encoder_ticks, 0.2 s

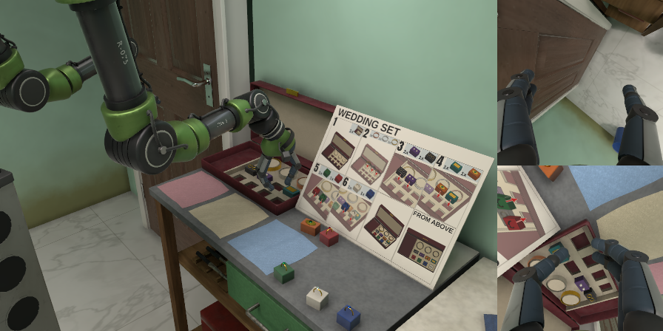R joints 6 2 87 -27 -58 -135, 527 -306 885, 1 0 -100, -73 68 0, 34, tips 0 -26 146, 12 25 146, -12 25 147. L joints 0 14 85 0 -110 0, 596 221 955, 48 0 -88, -88 0 -48, 126, tips 0 75 145, 12 -74 147, -12 -74 147. Torso joints 784. Camera -424 -798 1514, 75 46 -47, 51 -86 -4
2112,2072,3036,1740,1389,517,34,0,-26,146,12,25,146,-12,25,147,2048,2203,3018,2048,794,2047,126,0,75,145,12,-74,147,-12,-74,147,784

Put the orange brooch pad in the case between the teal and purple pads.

2095,2046,3069,1674,1304,656,34,0,-26,146,12,24,146,-12,25,147,2048,2204,3017,2048,794,2047,126,0,75,145,12,-74,147,-12,-74,147,784
